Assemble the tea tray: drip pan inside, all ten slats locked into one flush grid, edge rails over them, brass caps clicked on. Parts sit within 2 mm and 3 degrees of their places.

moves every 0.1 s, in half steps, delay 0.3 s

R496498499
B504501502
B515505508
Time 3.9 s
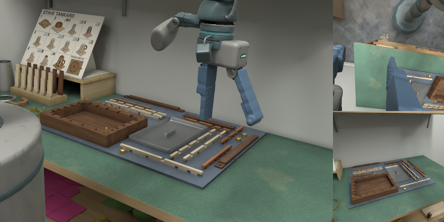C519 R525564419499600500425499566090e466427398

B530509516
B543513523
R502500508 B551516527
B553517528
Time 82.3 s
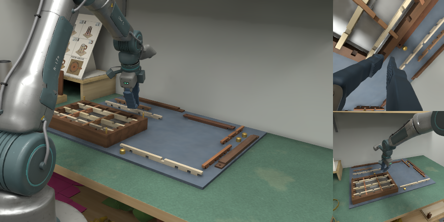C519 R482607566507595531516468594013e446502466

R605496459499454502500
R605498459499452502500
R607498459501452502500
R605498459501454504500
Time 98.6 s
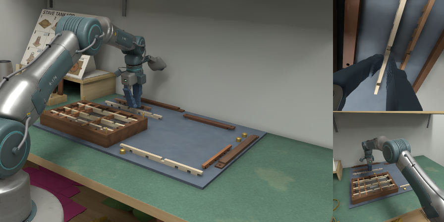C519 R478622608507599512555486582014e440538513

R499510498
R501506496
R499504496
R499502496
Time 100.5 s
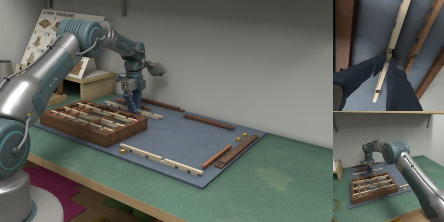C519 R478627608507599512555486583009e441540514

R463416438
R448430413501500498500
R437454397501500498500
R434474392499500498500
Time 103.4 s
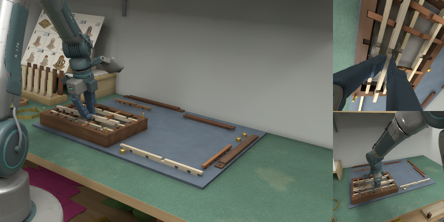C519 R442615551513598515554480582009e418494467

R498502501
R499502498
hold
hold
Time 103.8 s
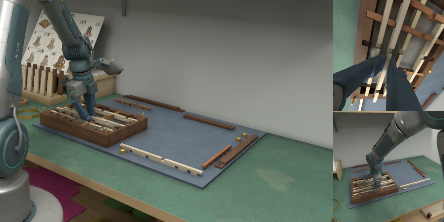C519 R442617551513598515554480582009e418494468

hold
hold
R499496498501500502510
R499494498501500502505
R502492499500500500500
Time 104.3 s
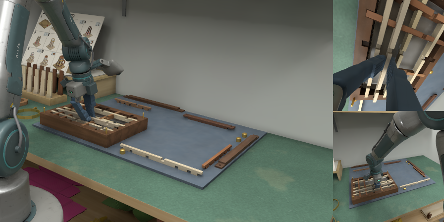C519 R442617551513598515554480582009e418494469

R502494501
hold
hold
R501496498
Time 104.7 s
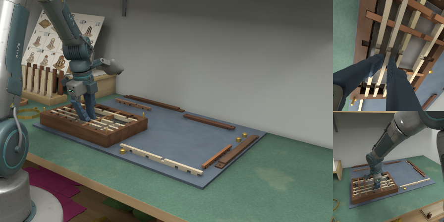C519 R442617551513598515554481582014e418494468

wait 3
R502486499
R504476507
R515474531504500499500
R529482558
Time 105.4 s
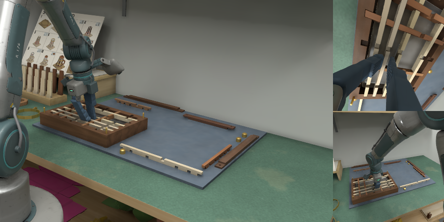C519 R442617552513598515554481582014e418494469

R540490582505500496500
R547496597507500496500
R548496603509500495500
R551496604509500495500
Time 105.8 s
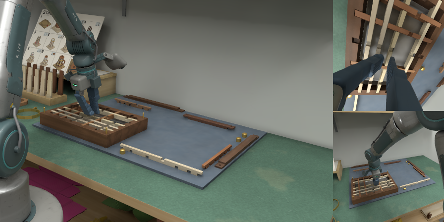C519 R445612558513598516554479582014e419496471

R551496604509500495500
R551496604511500495500
R551496604512500497500
R551496604512500497500
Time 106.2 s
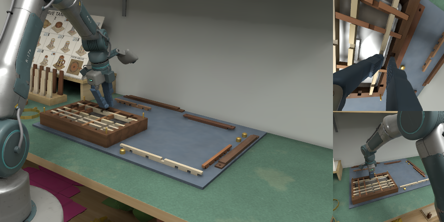C519 R456612580516597520553474581014e424504485

R551498604509500495500
R548500603509500495500
R543506592509500495500
R538516574509500495500
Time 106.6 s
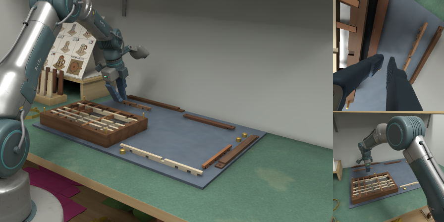C519 R466612602518595526553469579014e430517499

R524522547
R513524523506500498500
R504514507
hold
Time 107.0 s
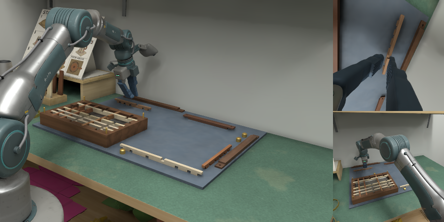C519 R475614621520593530552464578014e435535512

hold
R499496498
hold
R499498498
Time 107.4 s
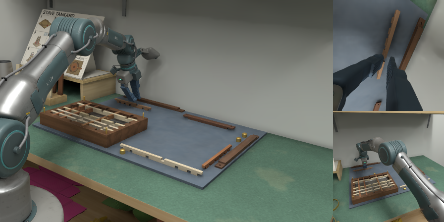C519 R477618625521593532552462577014e436539515

R502504499
R504512501
R505518503
R506518505
R502516501
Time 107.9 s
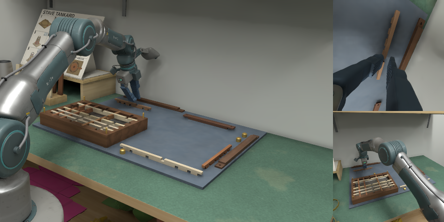C519 R477618625521592532551462577014e436540515

R501516498
R499514496
R499512498
R499508498
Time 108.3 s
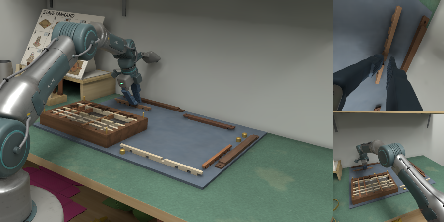C519 R478623627521593532551462577014e436543517

R501504496
hold
hold
hold
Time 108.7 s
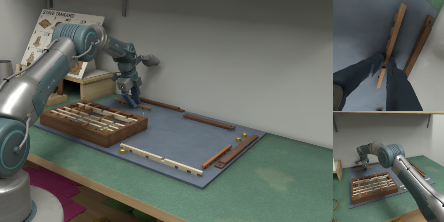C519 R478626627521592532552462577014e436544517

R499498498500502500486
hold
hold
hold
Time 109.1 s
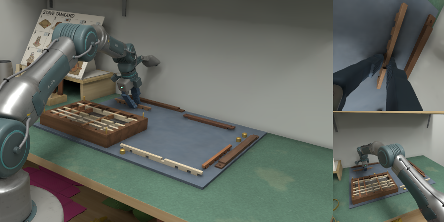C519 R478626626521592532551462577014e436544517

hold
hold
hold
hold
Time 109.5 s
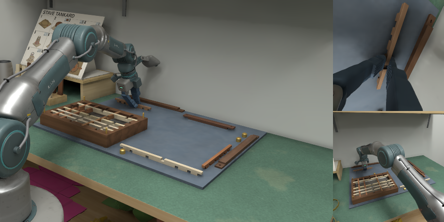C519 R478627626521593532552462576009e436544517

hold
hold
R501496496
hold
R501494496
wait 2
R501482496
R500462494500496500500
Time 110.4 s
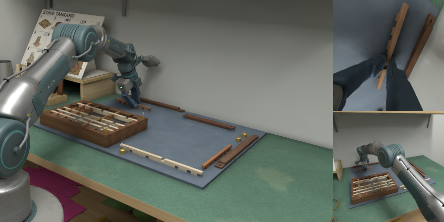C519 R478626626521592532552462576009e436544517

R496436480502488499500
R493422460502478499500
R490424430501462498500
R485442404499444498500
